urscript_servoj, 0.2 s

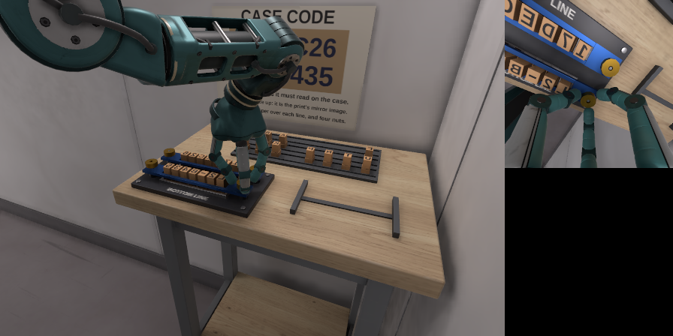R joints -15 34 52 33 -103 64, 502 165 53, 4 -4 -100, 69 -72 6, 29, tips 0 -23 152, 20 11 152, -20 12 153. Torso joints 823. Base. Camera 328 -286 354, 34 80 -50, 92 -40 -1
servoj([-0.2604, 0.5882, 0.9047, 0.5703, -1.7920, 1.1128])
rq_move(204)
set_thumb([0.000, -0.023, 0.152])
set_index([0.020, 0.011, 0.152])
set_middle([-0.020, 0.012, 0.153])
set_torso([0.823])
set_base([0.000, 0.000, 0.0000])

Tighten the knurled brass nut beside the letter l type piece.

servoj([-0.3035, 0.7156, 0.6635, 0.3619, -1.9128, 0.6271])
set_middle([-0.020, 0.011, 0.153])
set_base([0.000, 0.000, -0.0005])
